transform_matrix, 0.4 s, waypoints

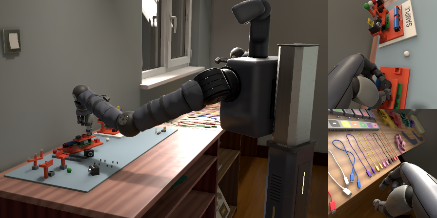R 572 -498 211, -4 -8 -100, 81 -59 1, 13, tips 15 27 124, 15 66 126, 7 44 74, -10 40 66, -22 39 60. L 689 337 73, 0 0 -100, -80 60 0, 7, tips 15 -31 124, 15 -62 125, 7 -44 66, -9 -40 58, -21 -40 53. Base. Camera -815 1218 551, 73 -65 -21, -66 -75 2
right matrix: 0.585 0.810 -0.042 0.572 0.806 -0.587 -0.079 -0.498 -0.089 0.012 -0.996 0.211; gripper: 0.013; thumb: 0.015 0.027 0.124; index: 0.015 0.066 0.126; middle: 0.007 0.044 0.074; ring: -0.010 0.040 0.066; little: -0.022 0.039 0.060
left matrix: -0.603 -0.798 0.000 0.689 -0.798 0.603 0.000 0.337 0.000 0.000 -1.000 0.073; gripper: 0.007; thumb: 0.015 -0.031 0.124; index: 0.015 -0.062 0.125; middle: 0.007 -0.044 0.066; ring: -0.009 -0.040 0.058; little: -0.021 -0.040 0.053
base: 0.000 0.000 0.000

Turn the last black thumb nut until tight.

right matrix: 0.585 0.810 -0.042 0.572 0.806 -0.587 -0.079 -0.498 -0.089 0.013 -0.996 0.211; gripper: 0.011; middle: 0.006 0.044 0.074; little: -0.021 0.039 0.060
left matrix: -0.602 -0.798 0.000 0.689 -0.798 0.602 0.001 0.335 -0.001 0.000 -1.000 0.075; gripper: 0.009; thumb: 0.016 -0.028 0.124; index: 0.016 -0.064 0.126; ring: -0.009 -0.040 0.059; little: -0.022 -0.040 0.053
